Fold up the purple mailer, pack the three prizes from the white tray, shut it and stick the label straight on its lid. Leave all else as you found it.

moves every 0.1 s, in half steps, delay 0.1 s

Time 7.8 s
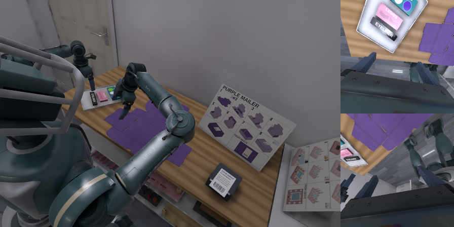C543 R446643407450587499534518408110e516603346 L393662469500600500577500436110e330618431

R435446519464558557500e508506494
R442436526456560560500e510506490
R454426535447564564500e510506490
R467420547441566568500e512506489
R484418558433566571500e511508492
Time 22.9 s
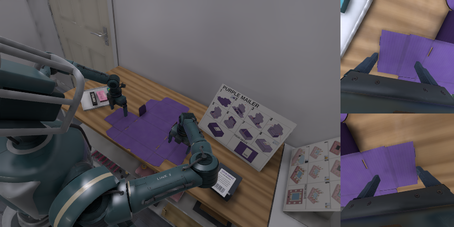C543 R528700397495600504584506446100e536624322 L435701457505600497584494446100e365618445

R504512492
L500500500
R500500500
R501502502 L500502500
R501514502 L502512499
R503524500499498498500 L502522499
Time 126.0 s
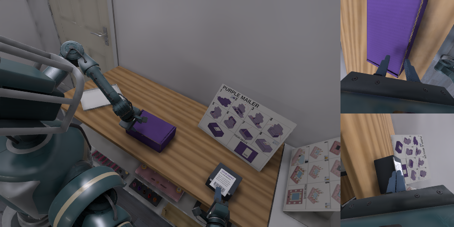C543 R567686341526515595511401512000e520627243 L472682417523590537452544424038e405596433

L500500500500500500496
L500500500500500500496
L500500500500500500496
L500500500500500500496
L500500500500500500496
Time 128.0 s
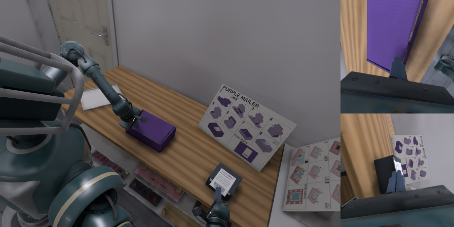C543 R567686341526515595511401512000e520627243 L472682417523590537452543424000e405596433

R500456500 L512488548480498514500
R498424501 L511484558474498516500
R495404506e459478463 L511484558474500516500
R472416527 L512484560474500516500
R450440550500498500500 L514484558474500516500
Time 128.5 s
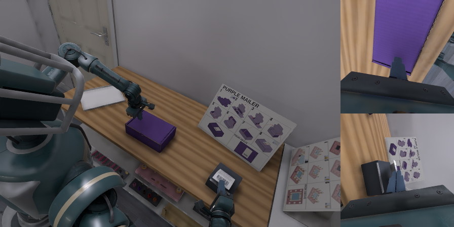C543 R566669342526516595511401513000e514623237 L475679430511598518449521417000e400600437

R432470567500496500500 L514484558474500516500
R427492570501496502500 L513484554479500515500
R436502559501496502500 L509490533487500509500
R451502544500496500500e514534512 Le507506500
R457500540e516520513
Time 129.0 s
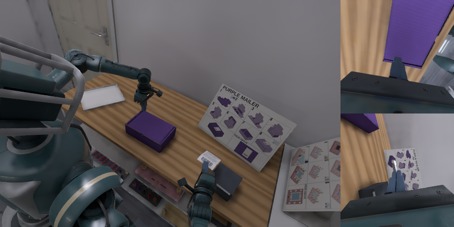C543 R548664359523516596511402514000e515630238 L477676442499600499448499415000e404608437

R457498540502496499500e524500524 Le499494498
R448502548e540492536 L500500503
R441502558500496500500
R434502566
R426502572499496498500
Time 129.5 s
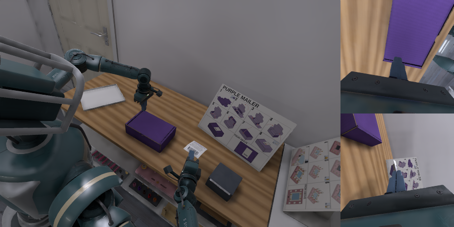C543 R535664371520515597511401513000e522629245 L477675443500600500448500415000e404607437

R421504575499496498500
R421504575500496500500
R421502575500496500500
R419500576500496500500
R419502576500496500500e529514629
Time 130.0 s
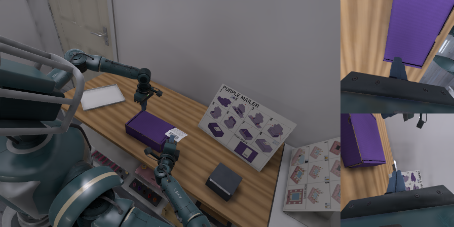C543 R513665391516516597510401514000e536633270 L477675443500600500448500415000e404607437

R420502578500496500500e518512631
R420500578500494500500e503516630
R419500576500494500500e490514629
R426516569500496500500e483520615
R440538557500496500500
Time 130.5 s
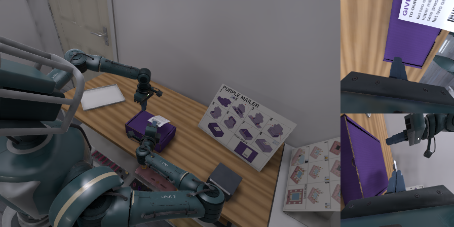C543 R491665412512516598509401515000e539638305 L477675443500600500448500415000e404607437

R460540538
R481520515 L502500499
R497504502
hold
hold
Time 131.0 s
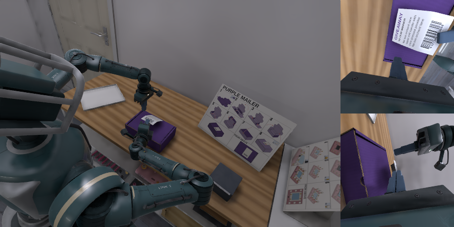C543 R484672419511516598509402515000e535644319 L477675442500600500448500415000e404607437

hold
R496518498 L536506478500502500500
R494534495 L569514456e569512469
R495540493 L579524452e576516462
R495538493 L564532463
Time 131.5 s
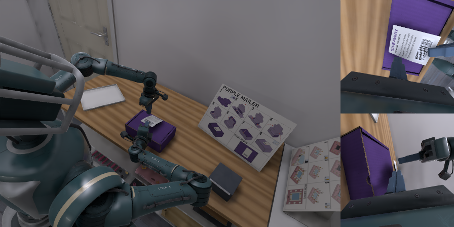C543 R483676418511516598509402515000e535646319 L487677437499600500447499415000e411608434

R495530496 L537544479
R498518497 L515550494
R498508497 L504546502
R499502498500502500512 L500534503
R500500500 L498520501
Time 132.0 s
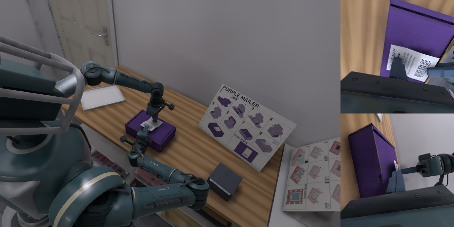C543 R483682417511516598509402515000e533651318 L494688433500600500447499415000e421616429

hold
hold
R500502500
R500502493
R499500481e506496488
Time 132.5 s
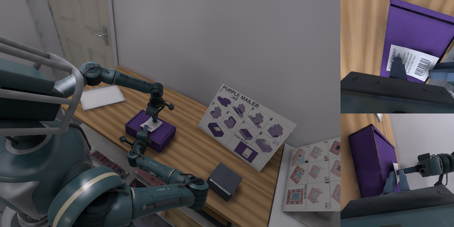C543 R482682416512516598509401515012e533651318 L494688433500600500447500415000e421616430

R498500465e508496480
R498498452500500500518e511496468
R513490442
R533484435
R555482442
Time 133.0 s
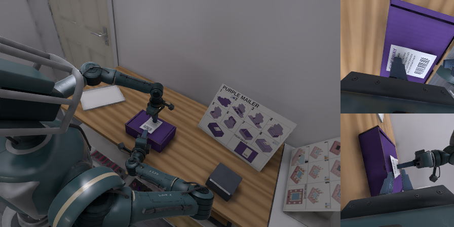C543 R484680404512516598509401515026e536650311 L494688433500600500447500415000e421616430

R572484452e515458399
R580486461e508454399
R585486468e498458403 L498514501
R588488473 L498496501
R589488477 L495476496
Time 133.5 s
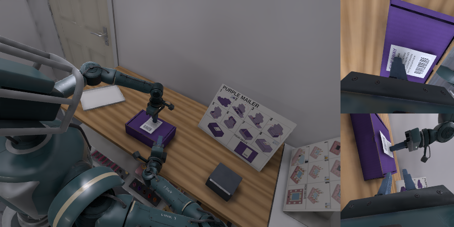C543 R504676392511516598509401515030e539639284 L494688433500600500447500415000e421616430

R589486481 L482470474e482466505
R582486482 L468484451
R551492489 L475512461
R518498497 L489530484
L498534497
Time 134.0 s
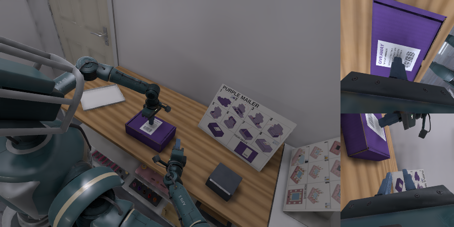C543 R523673388511516598509401515030e535634267 L489686426500600500447500415000e417611431

R500500500 L500526500
L500518500
L500516500
L500496500
L497478495
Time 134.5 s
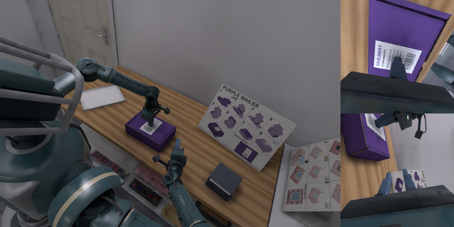C543 R522673388511516598509401515030e535634267 L489688426500600500447500415000e417613432

L481474469e484470501
L467488445e481470504
L474510460e488488504
L490526485
L499530498
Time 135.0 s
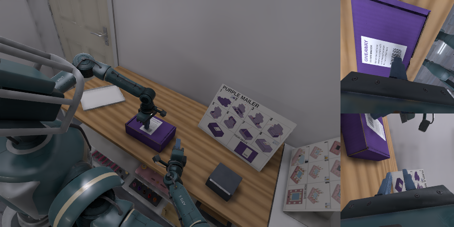C543 R523673388511516598509401515030e535634267 L484686418500600500447500415000e414608432

L500524500
L500518500
L500514500
L500488500
L497458502
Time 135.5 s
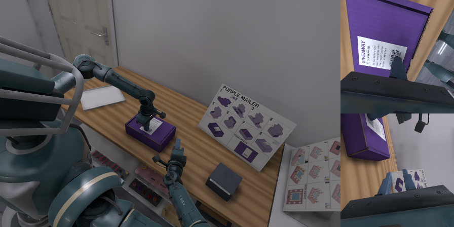C543 R523673388512516598509401515030e535634267 L484688417500600500447500415000e414610433

L484432511e471458503
L463428521500500500540
L442442529
L429458530
L421468531
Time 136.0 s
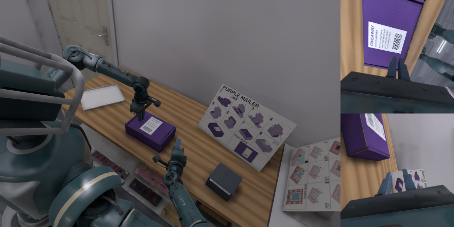C543 R523673388511516598509401515030e535634267 L474673422500600500447500415011e405602435

L419476530e415484518
L419480530e414486514
L417480528e413494512
L416480530e413500508
L422482528e418502501
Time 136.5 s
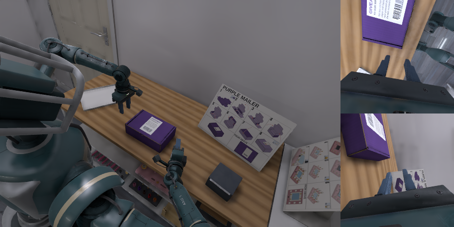C543 R523673388511516598509401515030e535634267 L452666430500600500447500415040e381598440

L453490516
L485496506
hold
hold
hold
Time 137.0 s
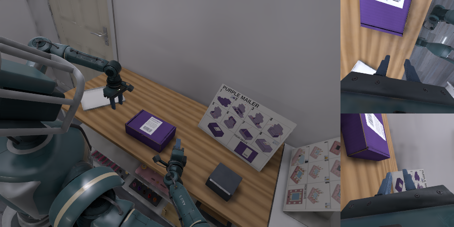C543 R523673388511516598509401515030e535634267 L443664433500600500447500415040e370598440

hold
hold
hold
hold
hold
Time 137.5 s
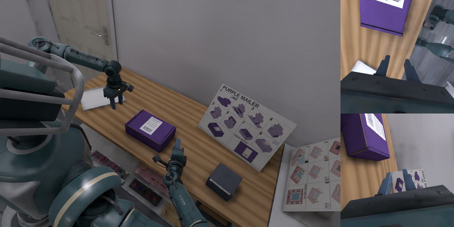C543 R523673388511516598509401515030e535634267 L443664433500600500447500415040e370598440

hold
hold
hold
hold
hold
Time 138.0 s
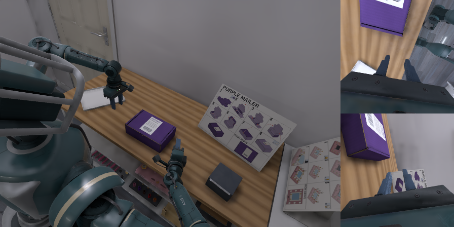C543 R523673388511516598509401515030e535634267 L443664433500600500447500415040e370598440

done
